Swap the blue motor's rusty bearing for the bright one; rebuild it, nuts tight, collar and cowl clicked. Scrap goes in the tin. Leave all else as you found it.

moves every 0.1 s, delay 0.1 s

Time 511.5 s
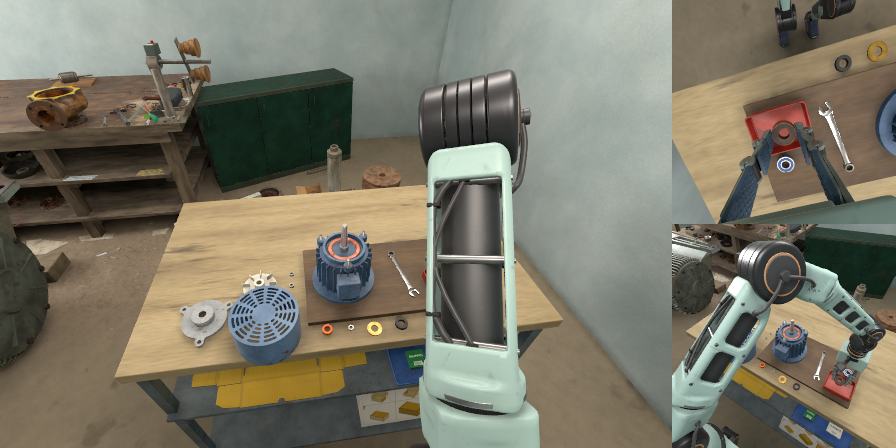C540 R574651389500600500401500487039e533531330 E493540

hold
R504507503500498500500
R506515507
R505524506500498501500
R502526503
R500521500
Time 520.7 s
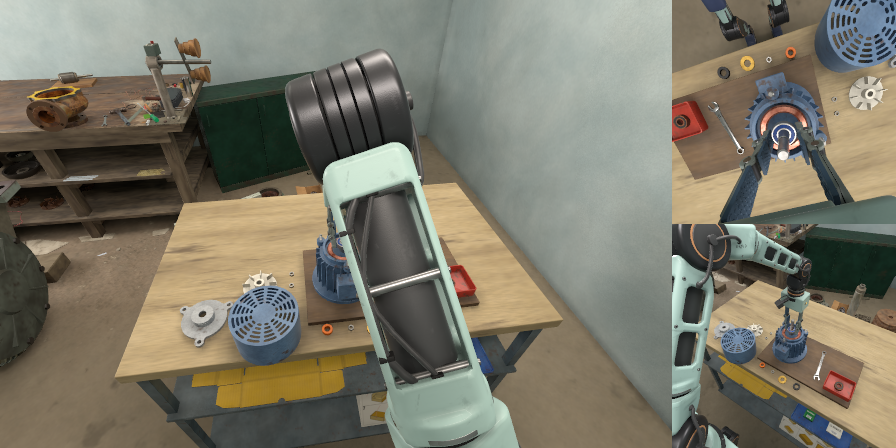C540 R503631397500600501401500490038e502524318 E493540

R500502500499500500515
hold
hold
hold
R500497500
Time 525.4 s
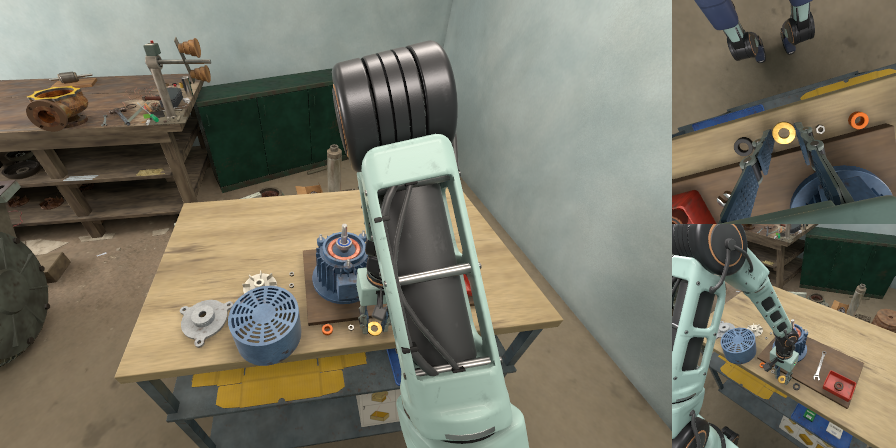C540 R522669360500600500401500489038e511523319 E493540

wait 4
R500495500
R500487501
R499470503
R497455506
R495448511
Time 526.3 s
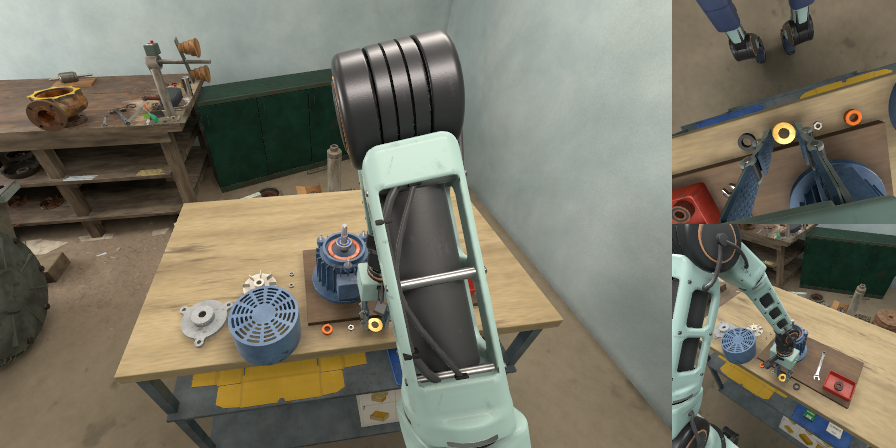C540 R522660360500600501401500489038e511516310 E493540

R493449515
R490449520e496489478
R488451523e496493485
R486454527
R485456530
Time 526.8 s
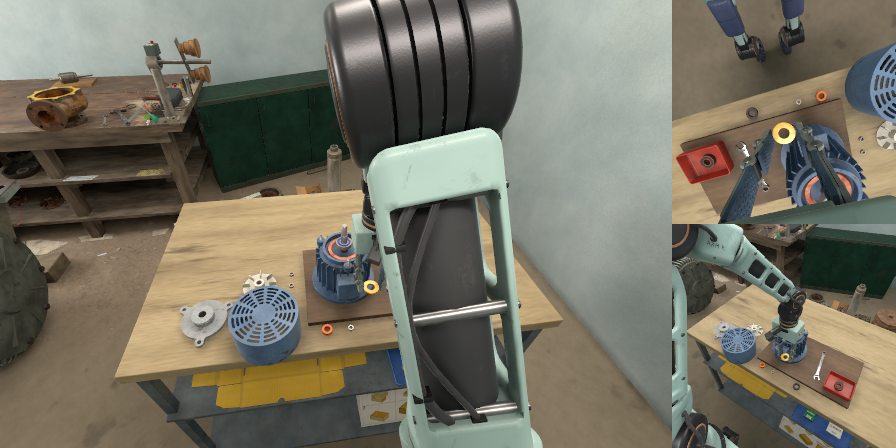C540 R517633370500600500401500489038e510511300 E493540

R484457533
R483461534
R481464537500501500500
R480470538
R482482534500500500500
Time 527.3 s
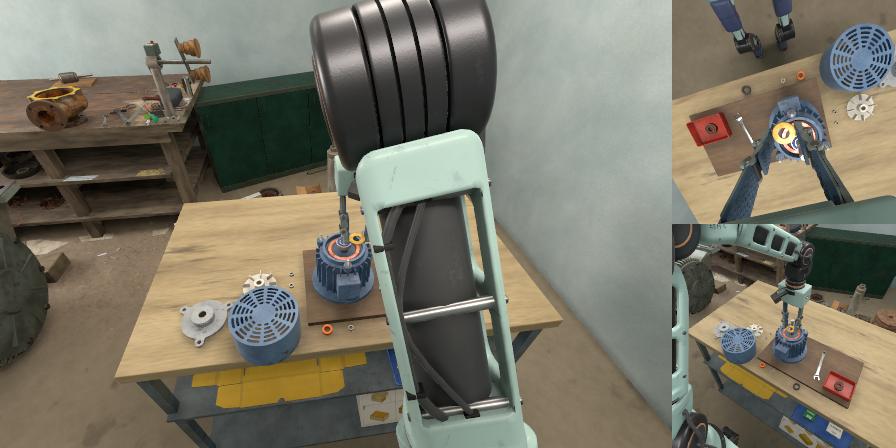C540 R508611388500600500401500489038e507515306 E493540

R486495527
R492506516
R497512506
R500509501
hold
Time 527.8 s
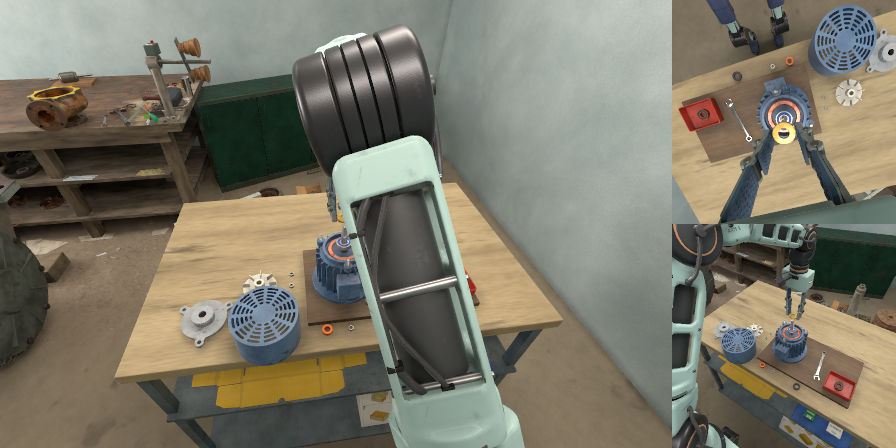C540 R503611397500600500401500489038e504520313 E493540

hold
hold
hold
R500505499
R500511499
R499521499
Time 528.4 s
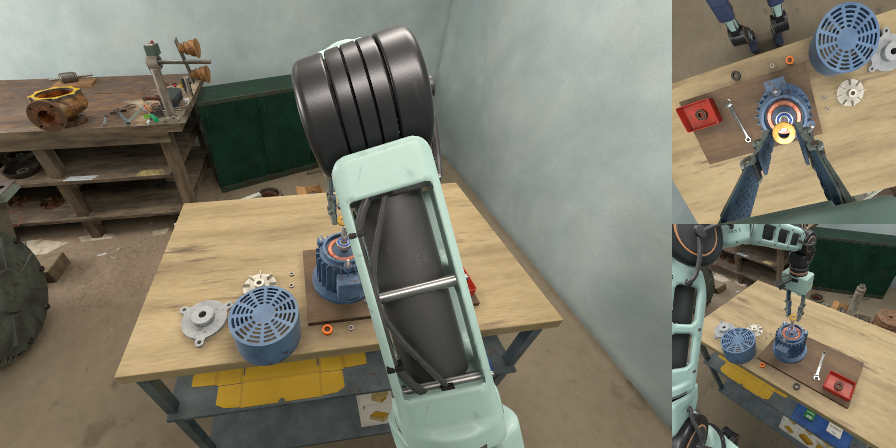C540 R503614397500600500401500489038e504520313 E493540

R500528500
R500530500
R500527500e493508506
R500520499
R500513500
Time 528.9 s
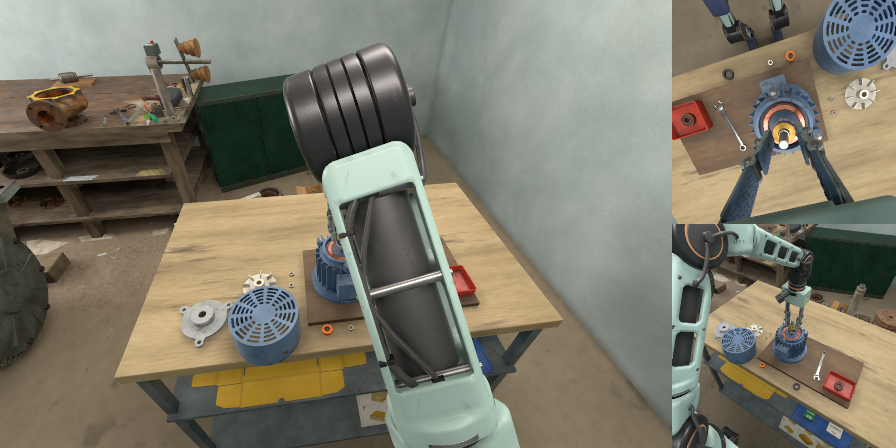C540 R503627397500600500401500489038e502523316 E493540

R500506500
hold
hold
R500502500500500500515
hold
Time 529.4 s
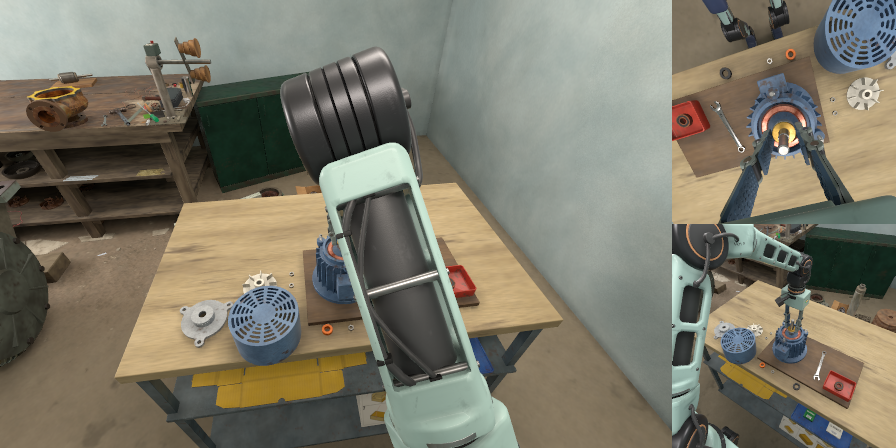C540 R503629397500600500401500489038e501524317 E493540

hold
hold
hold
hold
R500494500
R500485500
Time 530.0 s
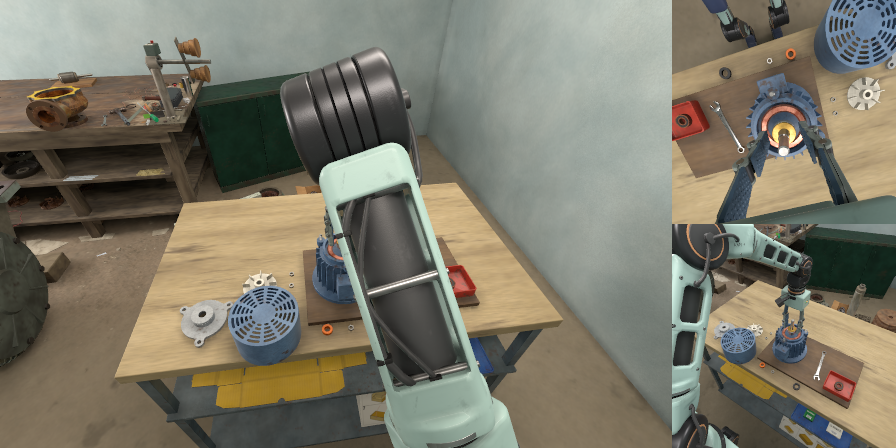C540 R503629397500600500401500489053e502524316 E493540

R499473500
R499462500
R495460498500500500515
R486468495
R472481491
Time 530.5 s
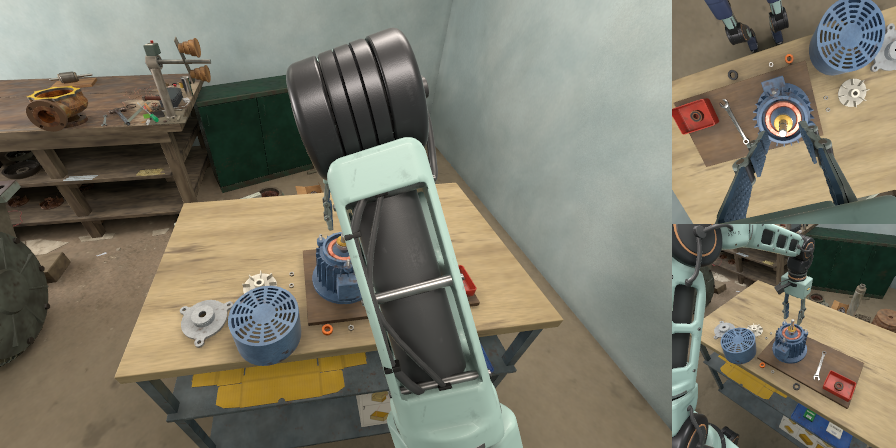C540 R501612396500600501401500489055e503519311 E493540

R459493486
R452501483
R450507482
R451512482
R450515482e478506492
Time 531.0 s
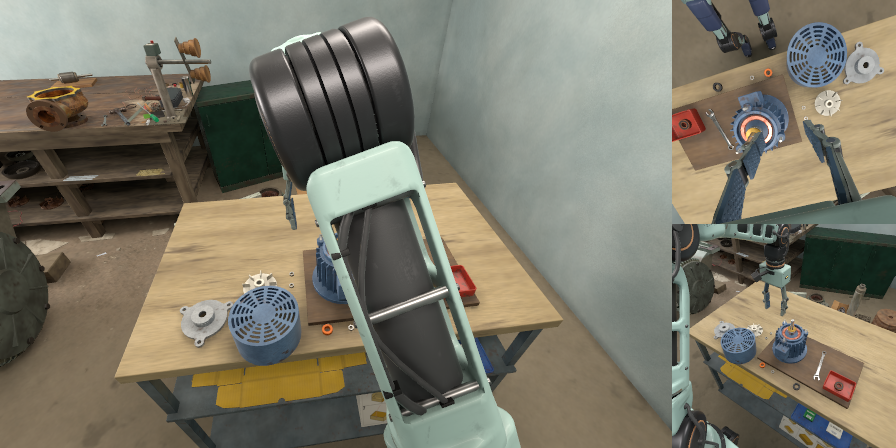C540 R478611388500600500401500489068e496518305 E493540

R452517483500500500500
R451518483
R453520484
R453522484
R454524484
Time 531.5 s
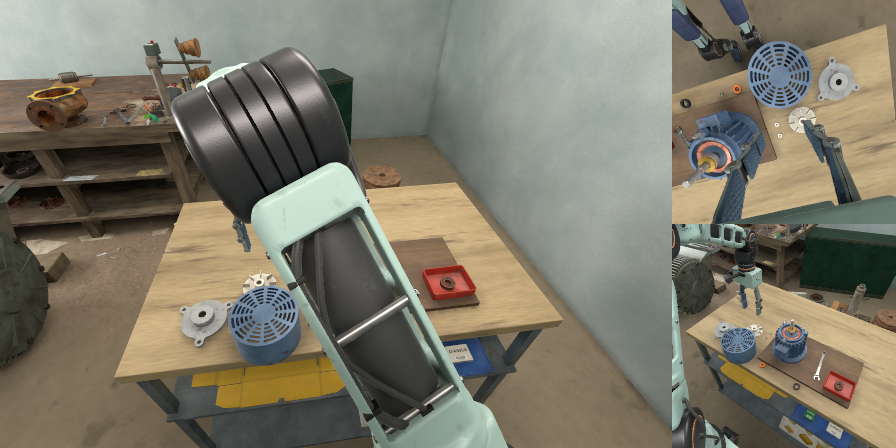C540 R452621378500600500401500489068e484524302 E493540

R455524484
R456526484
R456528484
R459530486
R461532486
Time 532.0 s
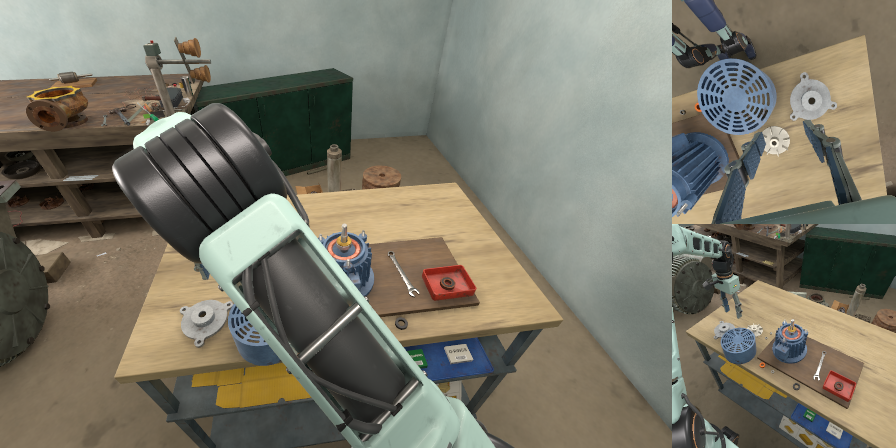C540 R428635370500600500401500489068e471534302 E493540

R464536487
R473538491e479526499
R483534494e484522500
R493524497
R498513500
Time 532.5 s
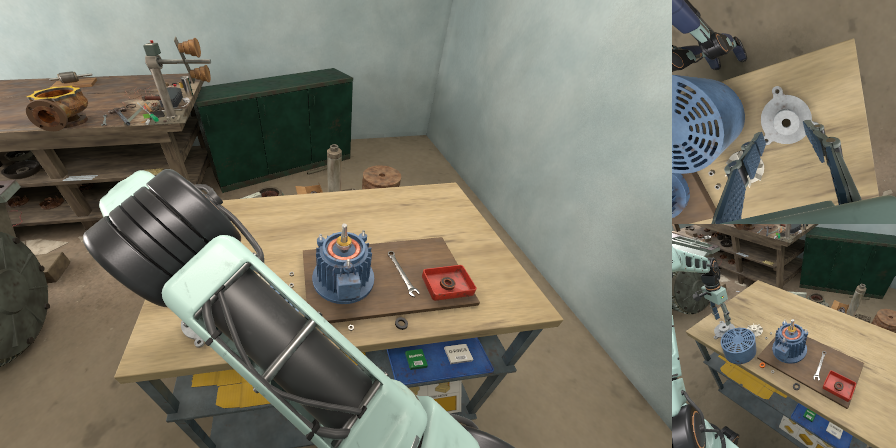C540 R413653364500600499401500489068e462546303 E493540

R501505500
R500501500
hold
hold
hold
R500506500
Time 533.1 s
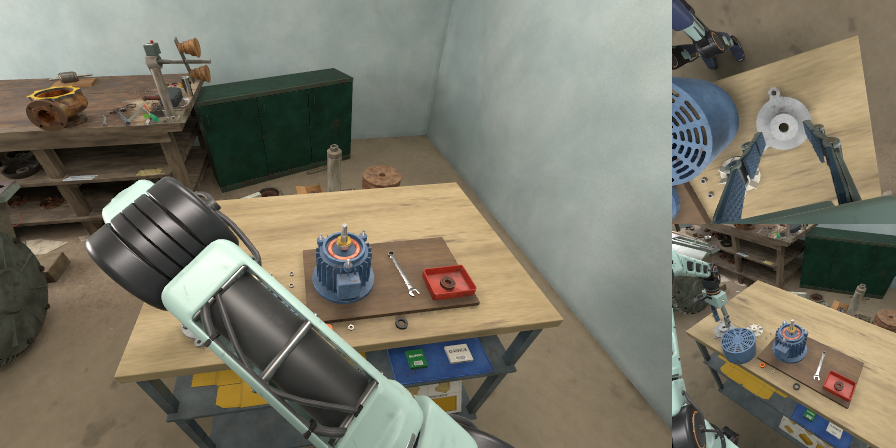C540 R413656364500600500401500489068e462547303 E493540

R500513500
R500519500
R500520500
R499516500
R500510500
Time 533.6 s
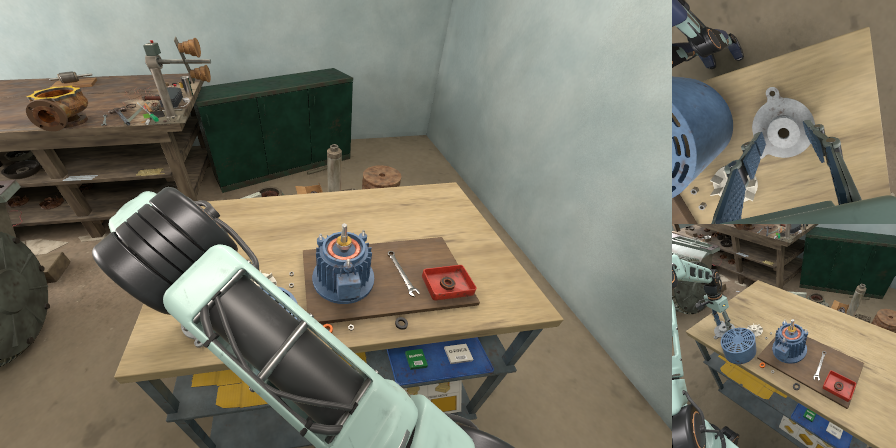C540 R413664364500600500401500489068e460551305 E493540

hold
R500501500
hold
R500500500501500499460
R500500500500500499460
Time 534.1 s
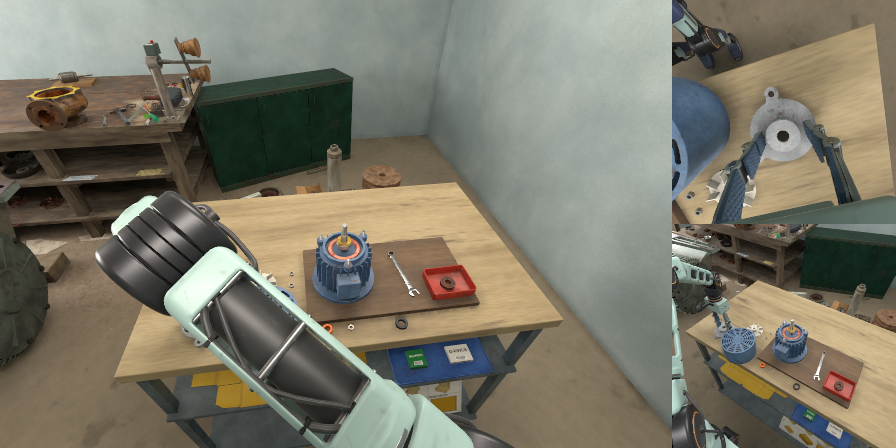C540 R413665364500600500401500489066e460552304 E493540

R500500500500500500460
R500500500500500500460
R500500500500500500490
R500500500500500500490
R500500500500500500490
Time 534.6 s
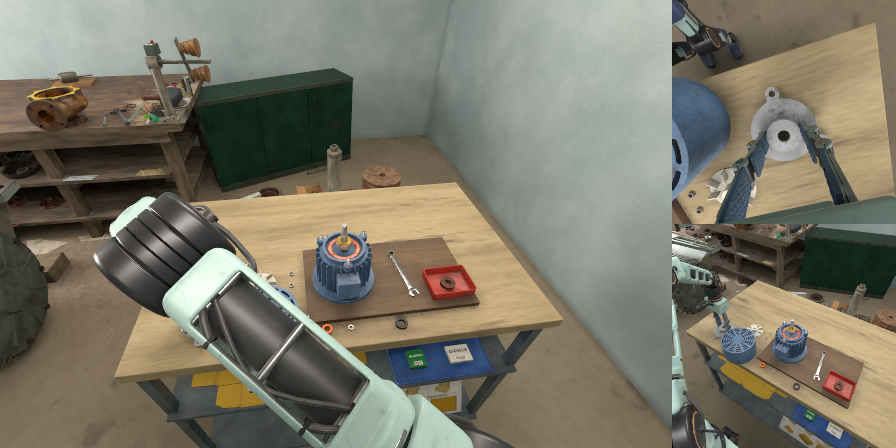C540 R413665364500600500401500489053e460552304 E493540

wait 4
R500494500
R500486500
R502469501
R504454501
R507446503
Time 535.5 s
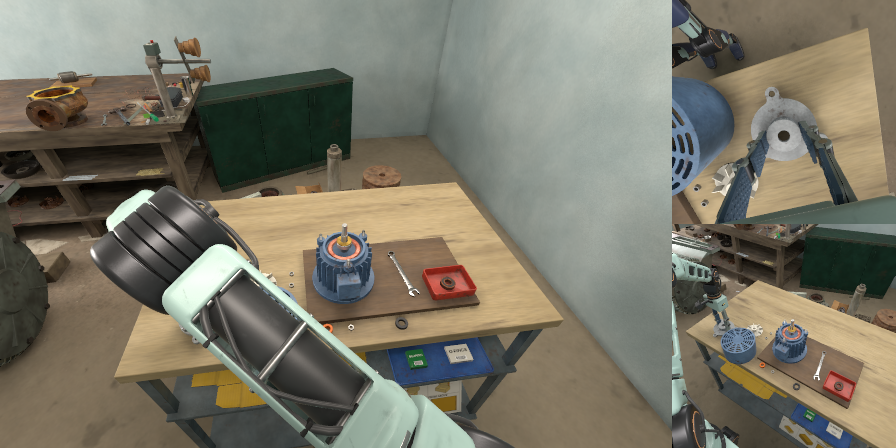C540 R414657364500600500401500489053e463545302 E493540

R511446504
R516449507
R521450508
R525453509
R528456510
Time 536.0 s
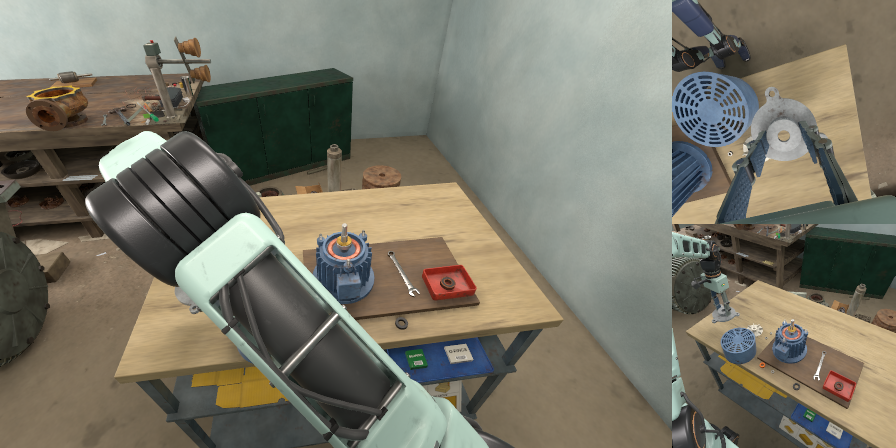C540 R422629367500600500401500489053e473531300 E493540

R532458512e519481497
R536460514e519482498
R538465514e521484499
R541468514e521486501
R543472515e521487502
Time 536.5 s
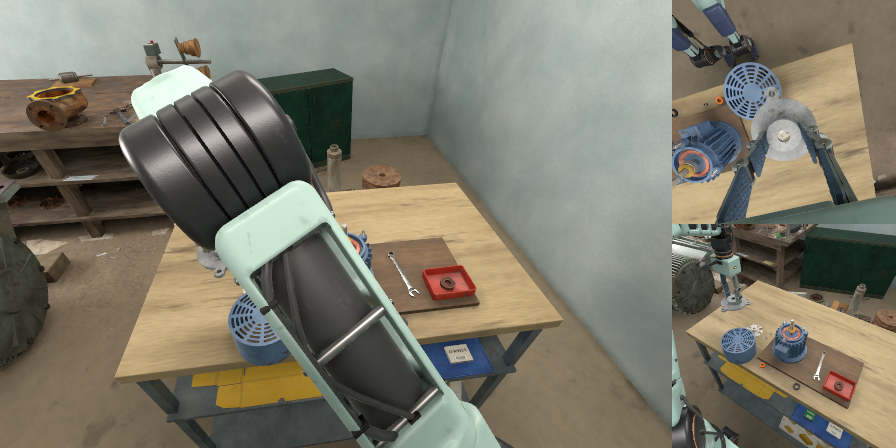C540 R441608374500600501401500489053e484522299 E493540

R545474516500500500500e521488503
R546479516e519491504
R547483517
R549487517
R551490518
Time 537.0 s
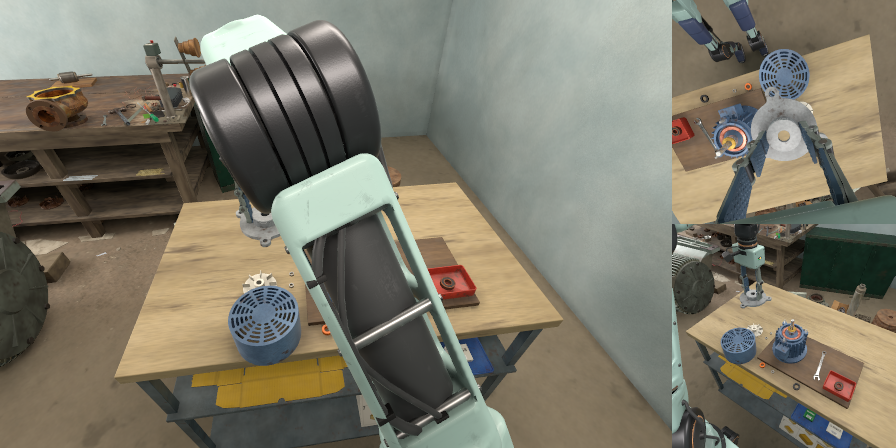C540 R466596383500600500401500489053e495517301 E493540

R550494518
R549499518
R549505517
R547511516
R539519514500500500500
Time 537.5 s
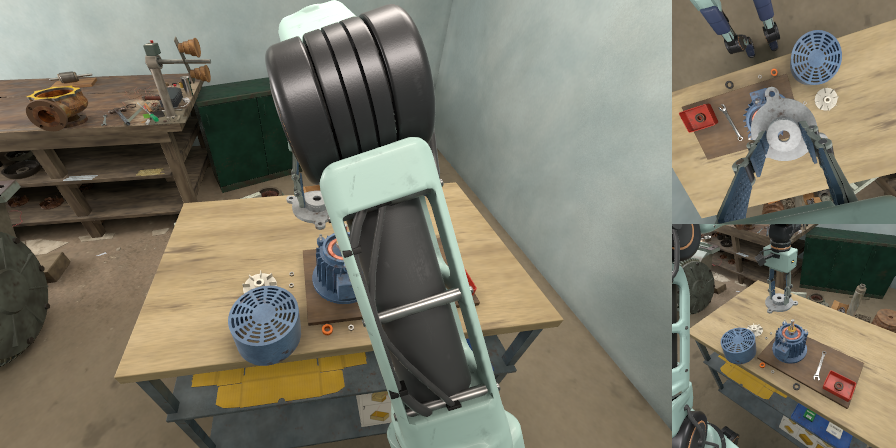C540 R493596393500600500401500489053e504517307 E493540

R528525510
R515523505e498506508
R504516501
R499507499
hold
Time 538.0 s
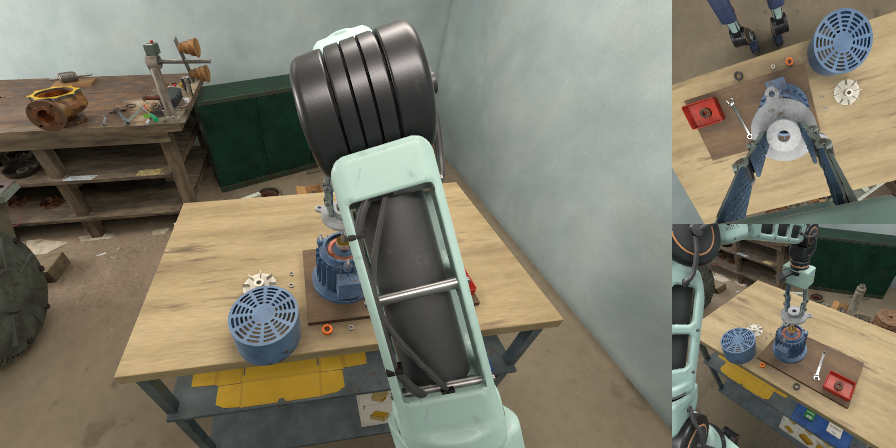C540 R503607397500600500401500489053e504519311 E493540

R501499500
R500499500
hold
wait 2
R500504500
R500510500
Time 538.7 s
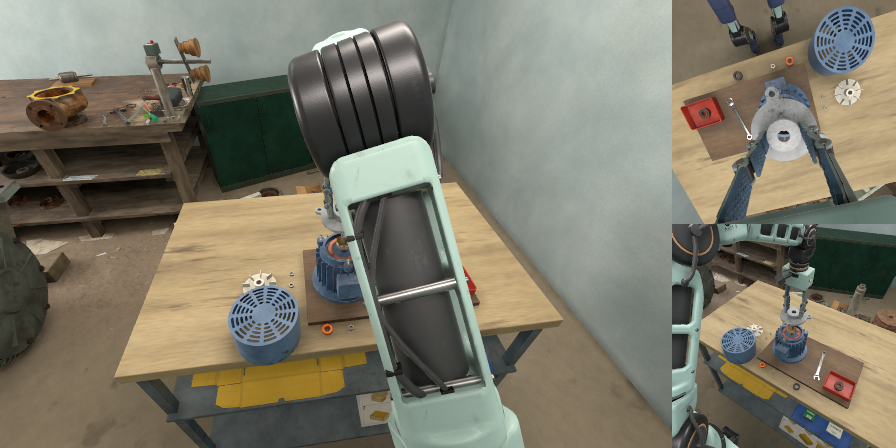C540 R503608397500600500401500489053e504519311 E493540

R500518499
R500524499500501500500
R500527499
R500526500
R500521500
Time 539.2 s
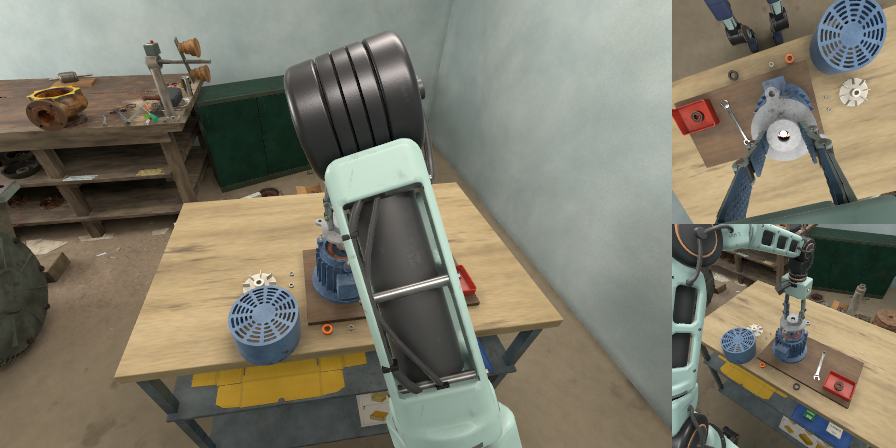C540 R503620397500600500401500490053e502522314 E493540

R501517499
R500513500
R500512499
R500511500
R500508500
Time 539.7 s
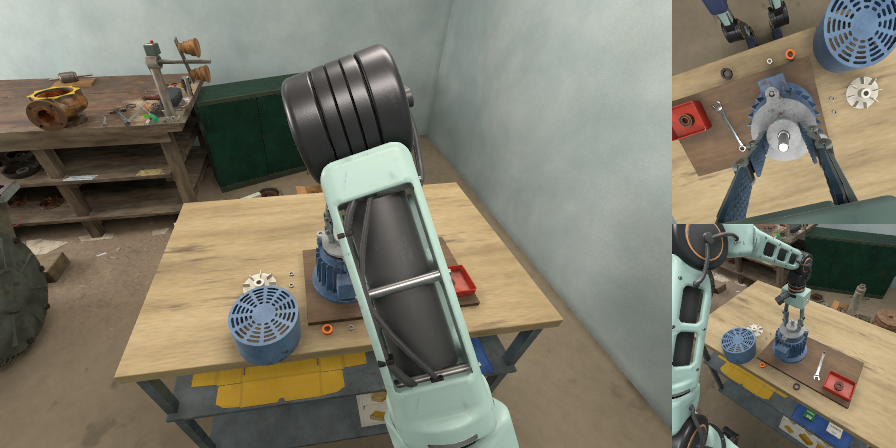C540 R503629397500600500401500490053e502524317 E493540

R500504500
hold
hold
R500501500500500500515
hold
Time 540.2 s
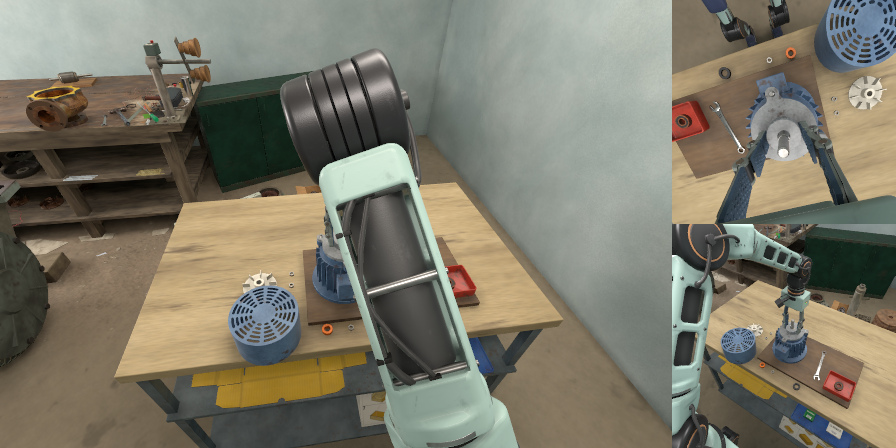C540 R503630397500600500401500490054e501524317 E493540

hold
hold
hold
hold
R500494500
R500484500
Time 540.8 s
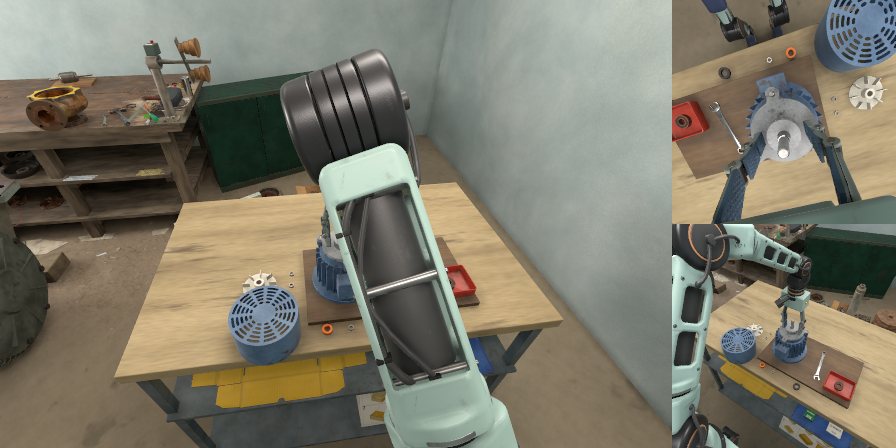C540 R503630397500600500401500490068e501524317 E493540

R500471500
R500459500
R493458499499500500460
R482467498499500500460
R469482497500500500460e488500494
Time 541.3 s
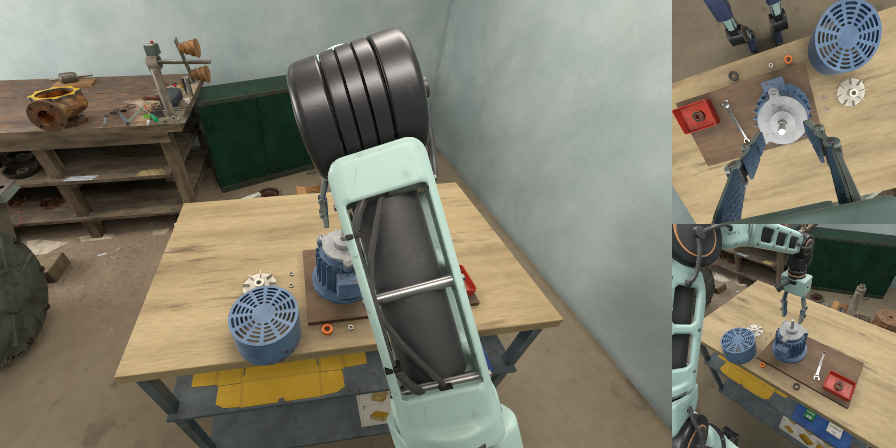C540 R499611397500600500401500490061e503520312 E493540

R458496496500500500463
R452509495
R455522495
R462533496
R469540497
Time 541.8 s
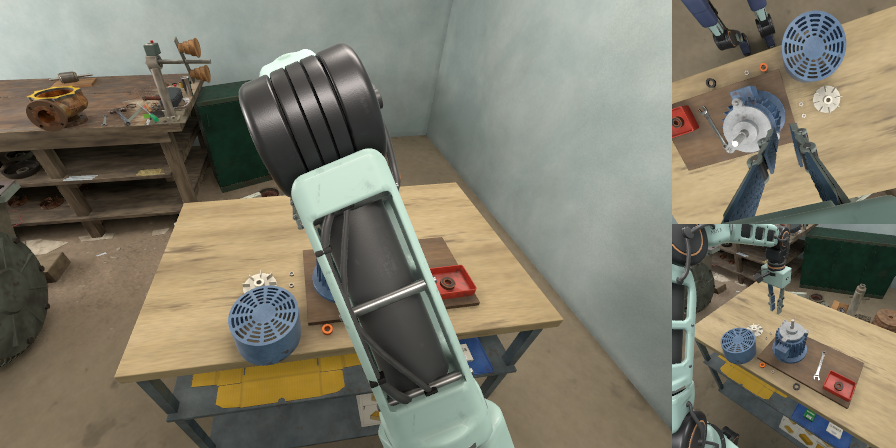C540 R477618394500600500401500490024e493524312 E493540

R475545497
R481548498500499500500
R486550498
R490550499e486519510
R494548499e487520510
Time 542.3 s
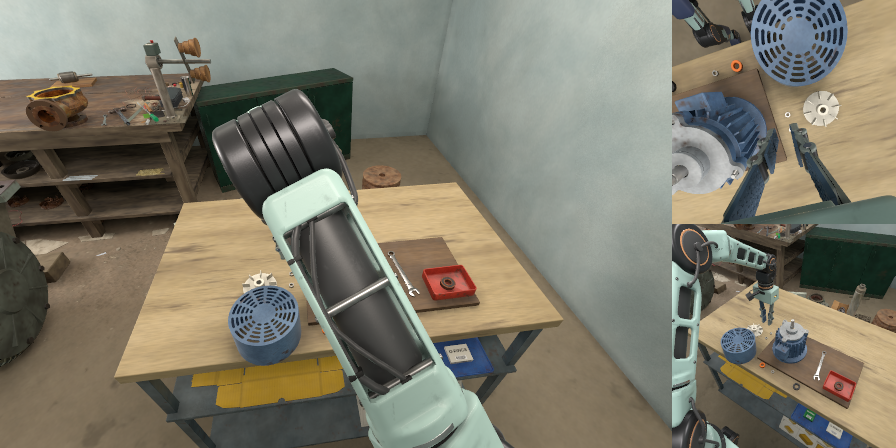C540 R467644393501600499401501489024e485535317 E493540

R496546499
R499537500
R500524500
R500513500
hold
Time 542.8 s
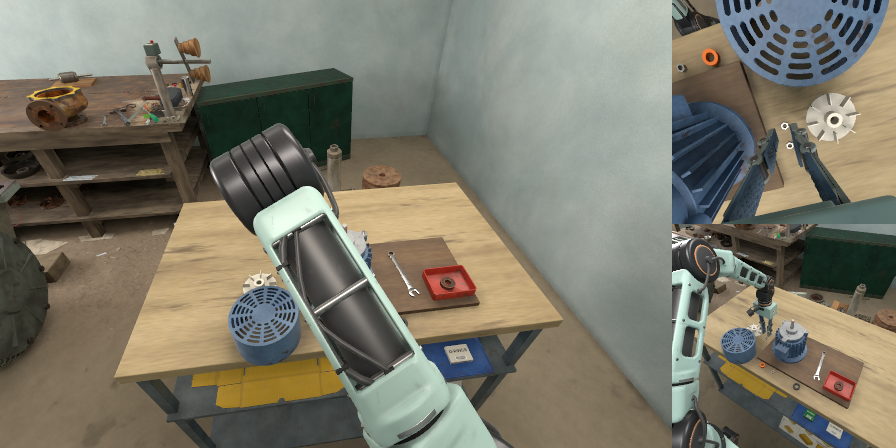C540 R466661393500600499401500489024e482543322 E493540

hold
hold
R500500500
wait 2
R500505500
R500511499
R500516499500499500500
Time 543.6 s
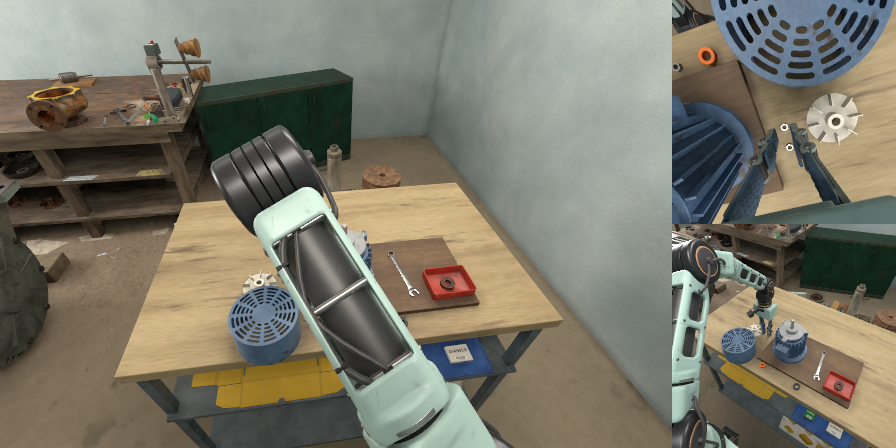C540 R466664393500600500401500489024e481544323 E493540

R500516500
R500512501
R500508500
hold
hold
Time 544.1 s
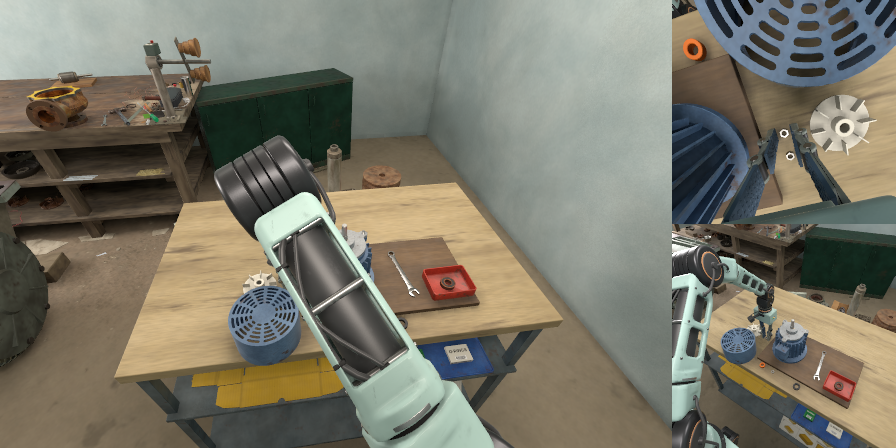C540 R466669393500600500401500488024e481547325 E493540

R499501500
R499501500500500500476
hold
hold
hold
hold
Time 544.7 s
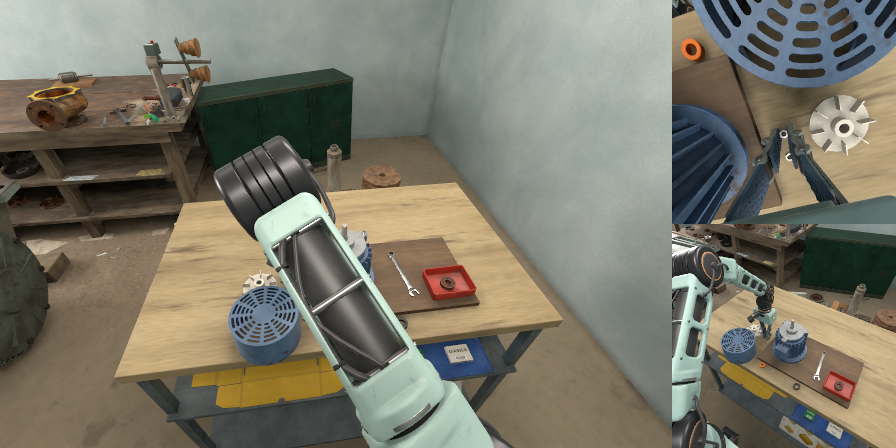C540 R466669393500600500401500488013e481547325 E493540

hold
hold
hold
R500494500
R501486500500497500500
R502471500500484500500
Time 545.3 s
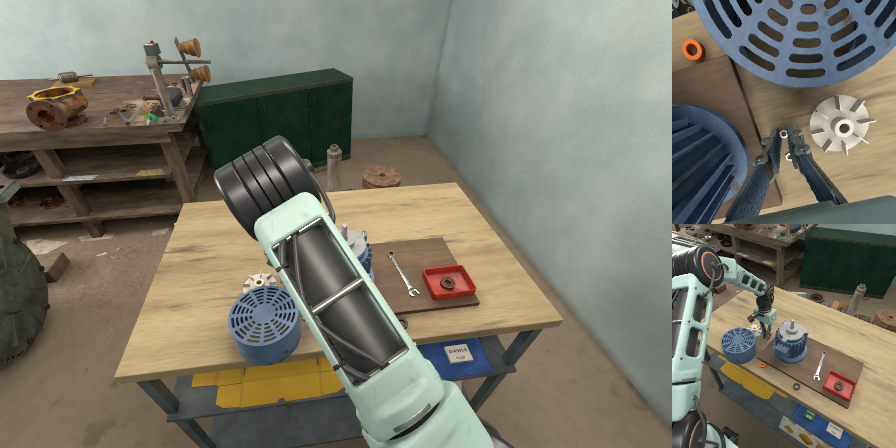C540 R466668393500600500401500488012e481545324 E493540

R504458499500469500500
R507451497499462500500
R511450496499460500500
R516452496499459500500e524472487
R521454494499460500500e524474486
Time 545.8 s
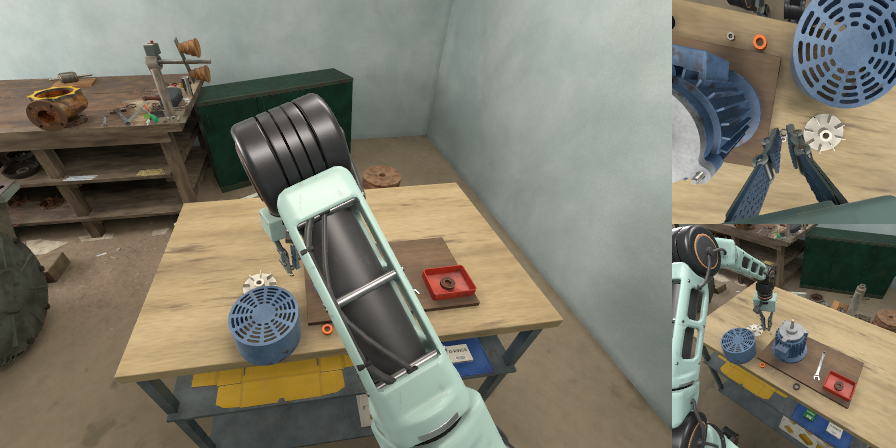C540 R470644392500600501426501433012e493529317 E493540

R525457492499459500500
R529459490499459500500
R535464489498459500500
R539469488499459500500
R542478487499459500500
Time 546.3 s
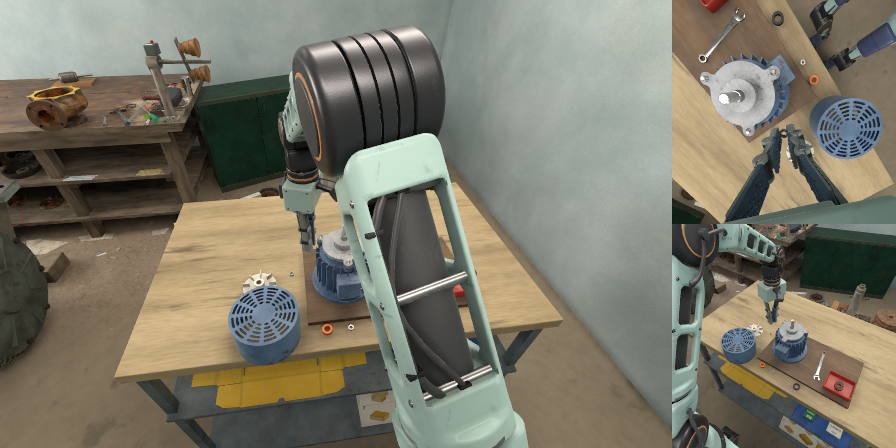C540 R486622386499600500494500400012e509515308 E493540

R543485487499460500500
R537497488499465500500
R527508491499473500500
R515514495500484499500
R505514499500494499500
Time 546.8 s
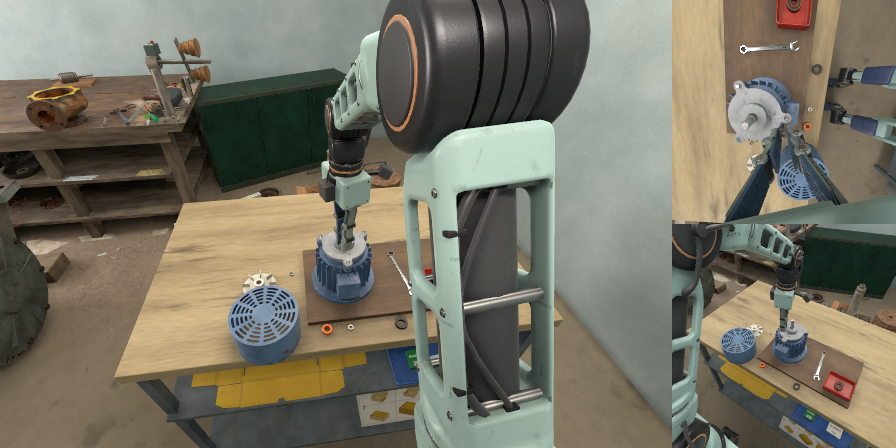C540 R505619381499600500553500415012e519511304 E493540

R500509500
hold
hold
hold
hold
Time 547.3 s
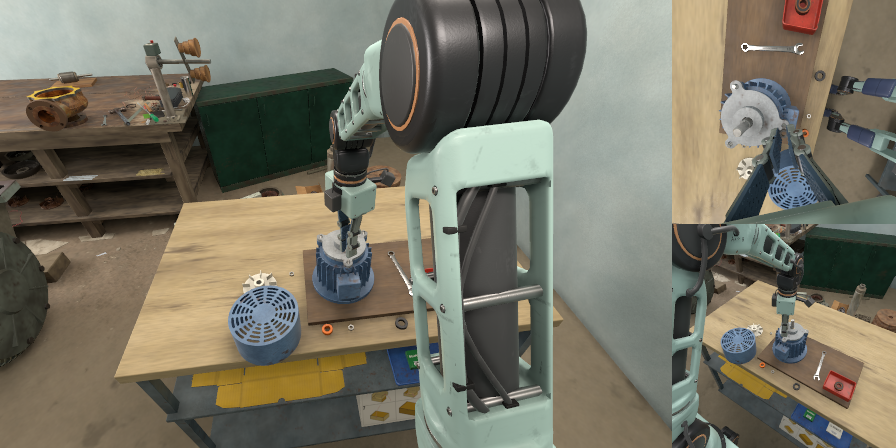C540 R505622381500600500555500416012e519511304 E493540

R500503500
R500507500
R501511500
R501512499
R500511499
